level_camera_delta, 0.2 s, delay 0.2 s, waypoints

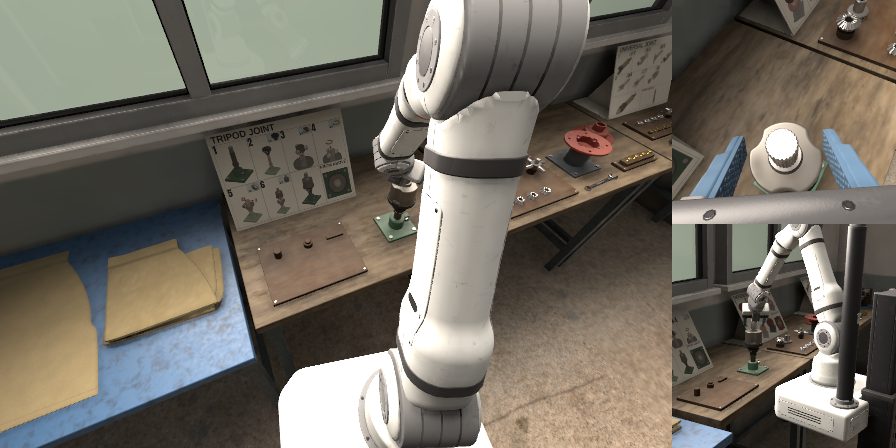R 194 533 626, 37 73 57, 84 0 -54, 68. Camera 1575, 0 77 64, 100 0 0

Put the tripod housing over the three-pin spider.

R464432444500500500542
